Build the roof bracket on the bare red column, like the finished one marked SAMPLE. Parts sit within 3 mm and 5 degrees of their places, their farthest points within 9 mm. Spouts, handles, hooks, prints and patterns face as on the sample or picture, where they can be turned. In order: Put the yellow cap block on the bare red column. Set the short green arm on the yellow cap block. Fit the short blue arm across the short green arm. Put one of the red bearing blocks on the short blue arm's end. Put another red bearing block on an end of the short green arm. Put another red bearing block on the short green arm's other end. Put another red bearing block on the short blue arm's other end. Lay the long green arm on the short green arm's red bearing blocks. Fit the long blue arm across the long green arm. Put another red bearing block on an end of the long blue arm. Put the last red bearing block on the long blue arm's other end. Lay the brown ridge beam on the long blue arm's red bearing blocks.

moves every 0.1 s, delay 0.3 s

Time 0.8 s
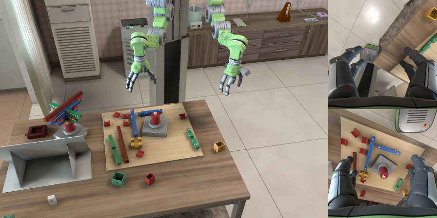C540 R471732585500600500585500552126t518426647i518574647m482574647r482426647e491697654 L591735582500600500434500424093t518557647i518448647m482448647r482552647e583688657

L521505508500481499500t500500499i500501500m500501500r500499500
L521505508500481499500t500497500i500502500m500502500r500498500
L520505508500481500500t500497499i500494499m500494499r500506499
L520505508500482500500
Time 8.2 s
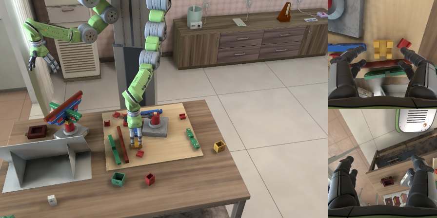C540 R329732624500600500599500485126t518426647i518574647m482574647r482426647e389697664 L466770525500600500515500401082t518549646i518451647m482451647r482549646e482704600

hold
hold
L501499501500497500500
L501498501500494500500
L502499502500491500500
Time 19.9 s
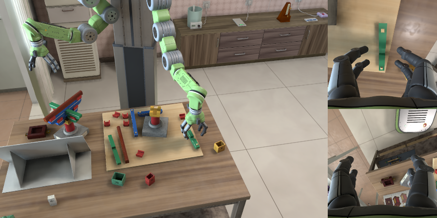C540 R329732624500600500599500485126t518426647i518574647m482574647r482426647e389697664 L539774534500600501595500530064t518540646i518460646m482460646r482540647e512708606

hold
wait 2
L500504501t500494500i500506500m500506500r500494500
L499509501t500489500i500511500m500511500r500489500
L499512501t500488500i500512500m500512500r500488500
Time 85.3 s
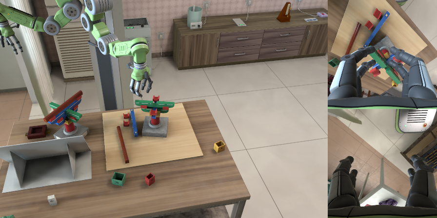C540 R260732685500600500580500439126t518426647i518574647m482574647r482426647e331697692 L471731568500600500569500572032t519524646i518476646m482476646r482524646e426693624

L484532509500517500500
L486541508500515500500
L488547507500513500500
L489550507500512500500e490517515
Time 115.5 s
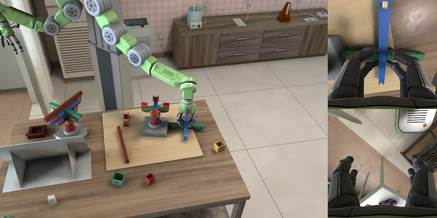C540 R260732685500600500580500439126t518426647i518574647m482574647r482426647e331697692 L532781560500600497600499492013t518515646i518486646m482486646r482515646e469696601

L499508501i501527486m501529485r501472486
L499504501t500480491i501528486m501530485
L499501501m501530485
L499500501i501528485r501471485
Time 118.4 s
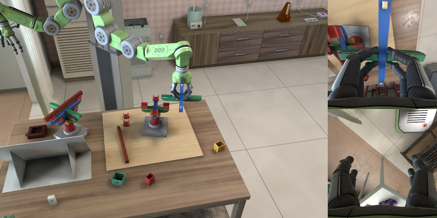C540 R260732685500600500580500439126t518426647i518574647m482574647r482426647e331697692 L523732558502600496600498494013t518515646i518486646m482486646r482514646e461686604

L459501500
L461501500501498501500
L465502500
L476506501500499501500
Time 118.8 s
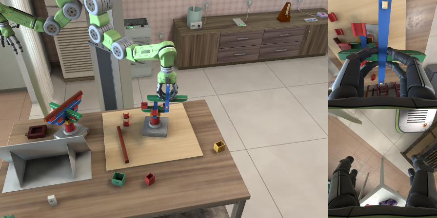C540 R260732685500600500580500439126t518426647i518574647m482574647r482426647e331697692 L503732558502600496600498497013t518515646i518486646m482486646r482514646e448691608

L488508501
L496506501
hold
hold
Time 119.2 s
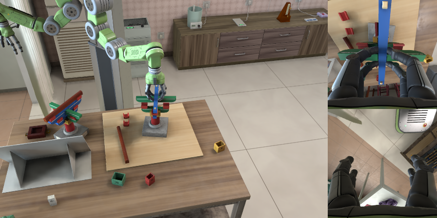C540 R260732685500600500580500439126t518426647i518574647m482574647r482426647e331697692 L490734558502600496600498499013t518515646i518486646m482486646r482514646e439694612

L500500501
hold
hold
L500503501
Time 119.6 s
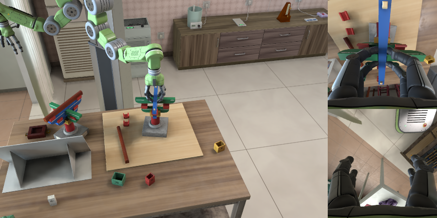C540 R260732685500600500580500439126t518426647i518574647m482574647r482426647e331697692 L490735558501600497600499499013t518515646i518486646m482486646r482514646e438695613

L500506501
L500508501
L500508500
L500508500
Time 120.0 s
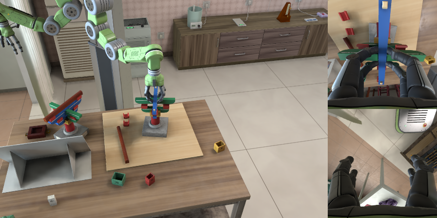C540 R260732685500600500580500439126t518426647i518574647m482574647r482426647e331697692 L490736558501600497600499499013t518515646i518486646m482486646r482514646e438695613

L500508501500501499500
L499508501
L499511501
L500514501
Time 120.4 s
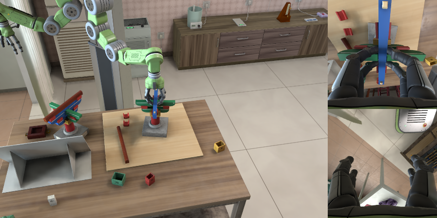C540 R260732685500600500580500439126t518426647i518574647m482574647r482426647e331697692 L490739558501600496600499499013t518515646i518486645m482486646r482514646e438697613

L500516502
L500516501r500471484
L500514501
L500508501t501480490i500528486m500529485r500470484
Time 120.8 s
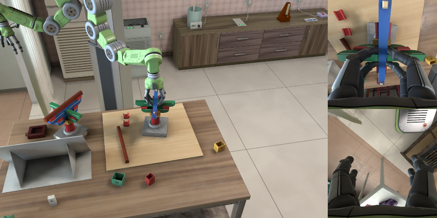C540 R259732686500600500580500439126t518426647i518574647m482574647r482426647e331697692 L490740558502600495600497498012t518515646i518486645m482486645r482514646e438699613

L500503501
L500502501
L500502501
hold
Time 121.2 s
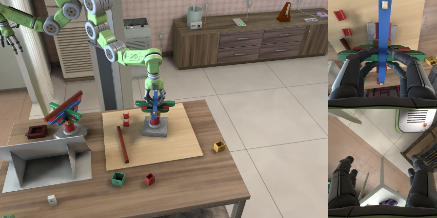C540 R259732685500600500580500439126t518426647i518574647m482574647r482426647e331697692 L490741558502600496600498498013t518515646i518486645m482486645r482514646e438699614

hold
L500502501500501500500
L500502500500502500500
L499502500501502499500
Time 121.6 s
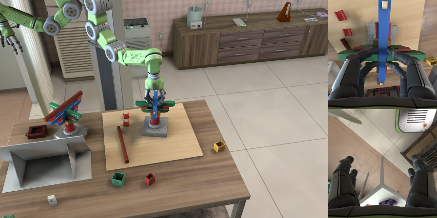C540 R260732685500600500580500439126t518426647i518574647m482574647r482426647e331697692 L490741558502600496600498498013t518515646i518486645m482486645r482514646e438699614

L499502501501503499500
L500502501500503500500
L500502500500503500500
L500502500501503500500
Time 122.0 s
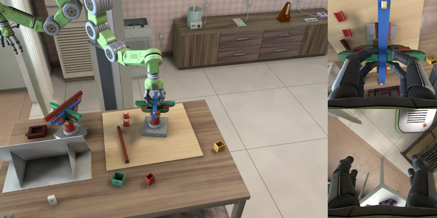C540 R260732685500600500580500439126t518426647i518574647m482574647r482426647e331697692 L490741558503600497600497496013t518515646i518486645m482486645r482515646e437699614

L500502501501503500500
L500502501500503500500
L500502501500503500500i500529485
hold
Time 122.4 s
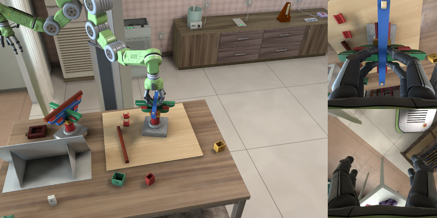C540 R260732685500600500580500439126t518426647i518574647m482574647r482426647e331697692 L490741558503600497600497492013t519514646i518486645m482486645r482515646e437698614

hold
hold
L500503500501500500500
L500505500501499500500
L500507501
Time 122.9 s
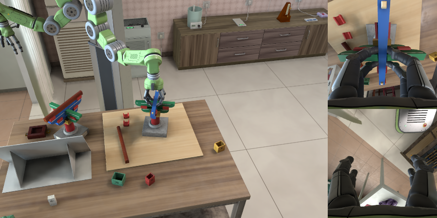C540 R260732685500600500580500439126t518426647i518574647m482574647r482426647e331697692 L490741558503600496599497489013t519514646i518486645m482486645r482515646e437698614

L500510501
L500513501
L500515501501500501500
Lt500479490i500529485m500530484r500469484
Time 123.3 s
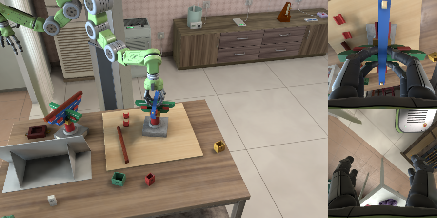C540 R260732685500600500580500439126t518426647i518574647m482574647r482426647e331697692 L490741557503600496599497490013t519515646i518486645m482486645r482514646e437698613

Li500529484m500531484r500468483
L500507500i500530484
L500501501m500531483
L500501501t500478489
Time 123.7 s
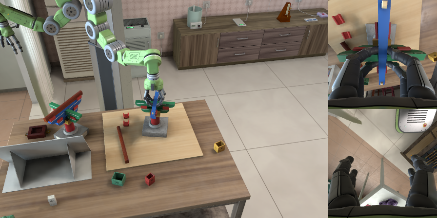C540 R259732686500600500580500439126t518426647i518574647m482574647r482426647e331697692 L490741557503600496599496490012t518514645i518486645m482486645r482514646e437699613

L500501501
hold
hold
L500500501500499500500
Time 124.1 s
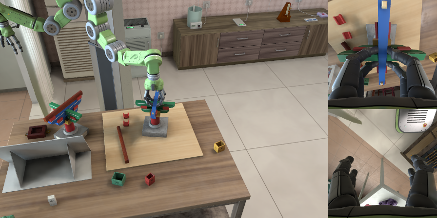C540 R260732685500600500580500439126t518426647i518574647m482574647r482426647e331697692 L490741557502600497599497490012t518515646i518486645m482486645r482514646e437698613

L500500501500498500500
hold
hold
hold
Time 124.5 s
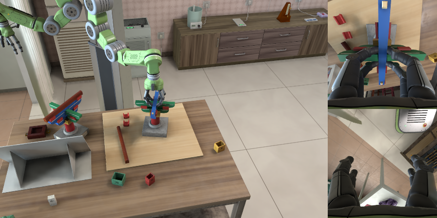C540 R260732685500600500580500439126t518426647i518574647m482574647r482426647e331697692 L490741557502600497600497491012t518515646i518486645m482486645r482514646e437698613

Lt500489495i500516493m500516493r500483493
L500499500t501500500i500501500m500501500r500499500
Lt500501500i500499500m500499500r500501500
L500498501t500501500i500499500m500499500r500501500
L500493501t500501500i500499500m500499500r500501500
L498485501500499500500t500502500i500498500m500498500r500502500
L489476504t500509500i500490500m500490500r500510500
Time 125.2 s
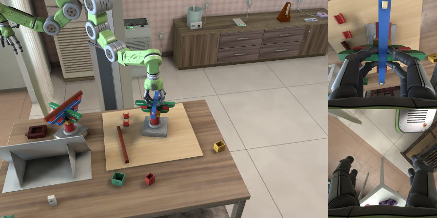C540 R260732685500600500580500439126t518426647i518574647m482574647r482426647e331697692 L489741557502600497600497492017t518517646i518484646m482484646r482517646e437698613

L477471507501498501500t500515500i500485500m500485500r500515500
L463481511501496501500t500518500i500481500m500481500r500518500
L453495514501495501500i500486501r500513500
L449504515501495501500
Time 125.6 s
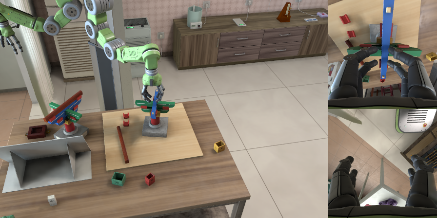C540 R260732685500600500580500439126t518426647i518574647m482574647r482426647e331697692 L486733558503600497600497493028t518523646i518479646m482479646r482522647e436695614

L449508515501495502500
L452517514502496502500m500498501e478508529
L458527513502496502500r500501500e482509528
Re500499500 L471538509e488517523
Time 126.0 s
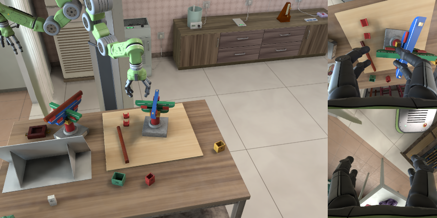C540 R260732685500600500580500439126t518426647i518574647m482574647r482426647e331697692 L466731564502600498600498500058t518537646i518463647m482463646r482537647e426695623

L483548506500498501500
L492552503500499501500
L496552501
L499548500
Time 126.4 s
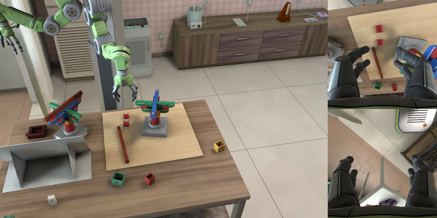C540 R259732685500600500580500439126t518426647i518574647m482574647r482426647e331697692 L451742569501600500600499505059t518538646i518463647m482462647r482537647e418700635

L500541500
L500529501
L500517501
L501509501
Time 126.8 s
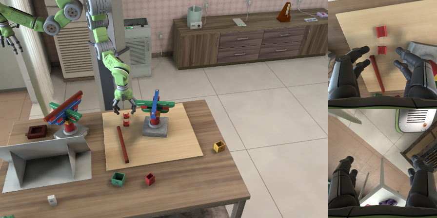C540 R260732685500600500580500439126t518426647i518574647m482574647r482426647e331697692 L448766569500600501600500506059t518538646i518463647m482462647r482538647e417710638

hold
hold
L500500500
hold
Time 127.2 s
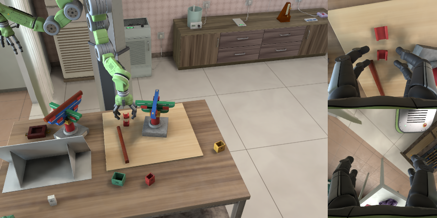C540 R260732685500600500580500439126t518426647i518574647m482574647r482426647e331697692 L448774569500600500600500506059t518538646i518463647m482462647r482538647e416713639

hold
L501500501
hold
L500504501t500495501i500506500m500506500r500494500
L500511500500499500500t500489501i500511500m500511500r500489500
L501516500t500488500i500512500m500512500r500488500
L501518501t500488500i500512500m500513500r500488500
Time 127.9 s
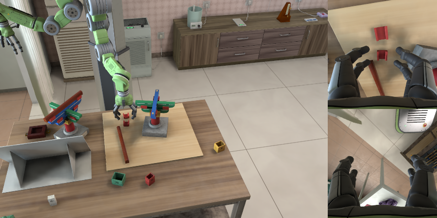C540 R260732685500600500580500439126t518426647i518574647m482574647r482426647e331697692 L448774569500600500600500506059t518538646i518463647m482462647r482538647e416713639

L501516501t500495499i500507499m500507499r500494499
L500511501t500487496i500518494m500518494r500482495
L500505500t500498500i500502500m500503500r500497500
L500502500t500494498i500509497m500511497r500490497
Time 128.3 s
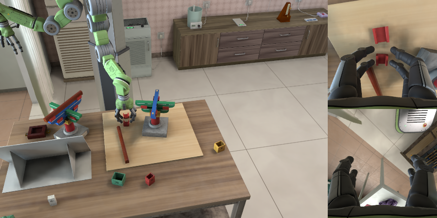C540 R260732685500600500580500439126t518426647i518574647m482574647r482426647e331697692 L448781569500600500600500507032t518524647i518476647m482475647r482524647e416715639

Lt500491497i500513495m500520493r500481493
Lt500503501i500496501m500501500r500498500
Lm500501501r500499501
Li500488505
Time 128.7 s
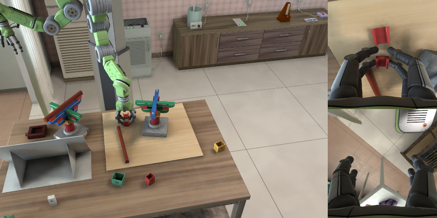C540 R260732685500600500580500439126t518426647i518574647m482574647r482426647e331697692 L448783569500600500600500507016t518517645i518485644m482478646r482522646e416715639

Li500494502r500497500
Lr500497500
Lm500503499
Lm500504499r500496500
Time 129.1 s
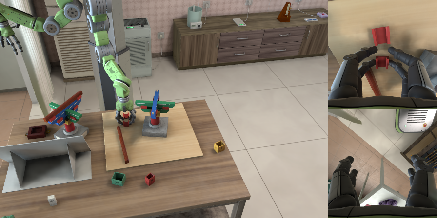C540 R260732685500600500580500439126t518426647i518574647m482574647r482426647e331697692 L448783569500600500600500507024t518521646i518481646m482477647r482523647e416715639

Lr500496499
L502501500m500504499
Lm500505499r500496499
Lr500496499
Lm500505498
Lm500506498
Lr500495498
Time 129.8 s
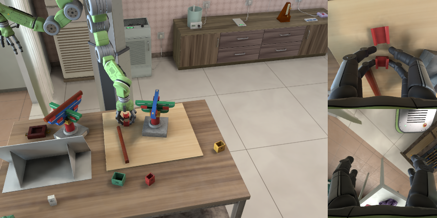C540 R260732685500600500580500439126t518426647i518574647m482574647r482426647e331697692 L449783569500600500600500507026t518521646i518479647m482478647r482522647e416715639

hold
Lm500506498
L500493500m500507498
L501484500r500494499
L502471499
L502460499
L503454498m500507498r500493498
L505451498
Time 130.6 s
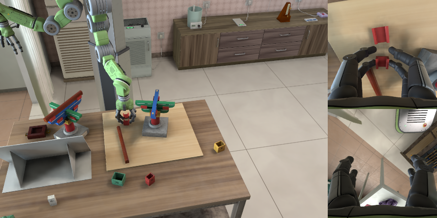C540 R260732685500600500580500439126t518426647i518574647m482574647r482426647e331697692 L449780569500600500600500507026t518521646i518479647m482478647r482522647e416715639

L506448497501501500500m500508498r500492498
L506448495
L509449493500501501500
L514453490500502501500
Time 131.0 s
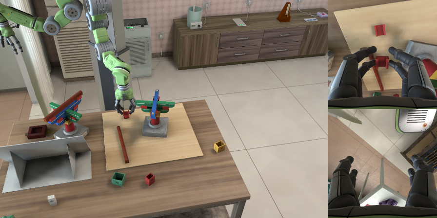C540 R260732685500600500580500439126t518426647i518574647m482574647r482426647e331697692 L450764568501600500600499507026t518521646i518479647m482478647r482522647e417710637

Re500501500 L524464483501503500500e514468475
L533476475501504499500r500491497
L538488470500505499500m500509498
L541495469500505500500
